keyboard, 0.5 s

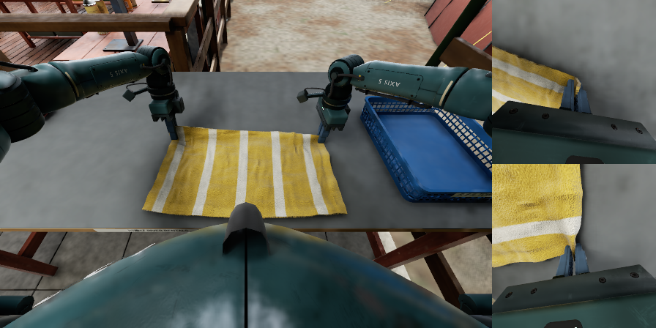R 235 445 453, 0 100 -4, -1 4 100, 6. L -220 433 454, 1 98 -21, 0 21 98, 3. Base. Head 0 52. Camera 1240, 0 79 62, 100 0 0

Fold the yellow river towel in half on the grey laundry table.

R> r6 i1 L> r7 i1 x3
